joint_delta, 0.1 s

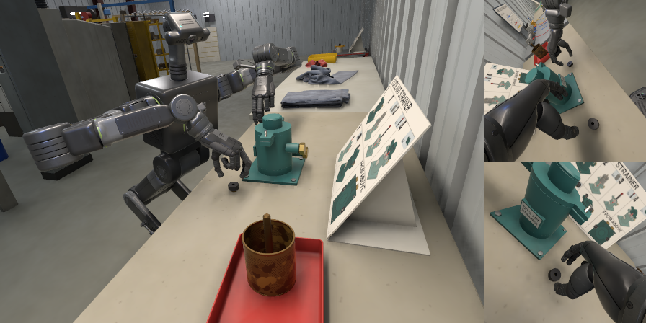R joints 116 69 -95 131 -101 64 -142, 431 -204 60, 0 0 -100, 88 47 0, 48, tips 15 15 125, 23 78 126, 6 78 126, -10 40 66, -22 39 60. L joints 118 49 -81 128 104 -65 17, 364 64 137, 0 0 -100, -40 91 0, 69, tips 15 -5 124, 24 -89 126, 6 -88 125, -10 -40 66, -22 -39 60. Torso joints 183. Base. Camera 907 -746 436, -56 70 -43, 81 58 -10

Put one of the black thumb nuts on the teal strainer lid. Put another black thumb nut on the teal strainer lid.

R500500500500500500500501t500499500r500500500l501500499 L441543498536505523400501t500500500i500500500m500499500r500500500l500500500 B500500500
